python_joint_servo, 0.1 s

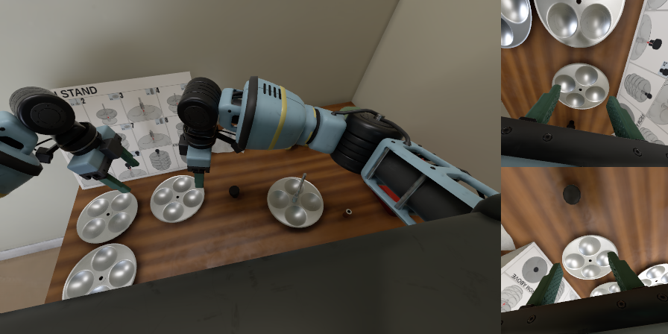R joints 92 9 -74 89 72 -90 -7, 473 56 144, 3 20 -98, -99 13 0, 69. L joints 83 48 -60 101 83 -94 -49, 494 237 146, -2 -21 -98, 99 -12 0, 70. Torso joints 456. Base. Camera 155 -14 563, 58 -12 -80, -20 -98 0
right.servo_j([1.599, 0.149, -1.294, 1.554, 1.254, -1.576, -0.114])
right.gripper.move(0.069)
left.servo_j([1.443, 0.830, -1.040, 1.757, 1.444, -1.640, -0.861])
left.gripper.move(0.070)
torso.move(0.456)
base.move(0.000, 0.000, 0.000)

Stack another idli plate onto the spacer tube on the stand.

right.servo_j([1.593, 0.138, -1.297, 1.537, 1.249, -1.562, -0.129])
left.servo_j([1.436, 0.836, -1.041, 1.749, 1.439, -1.632, -0.875])
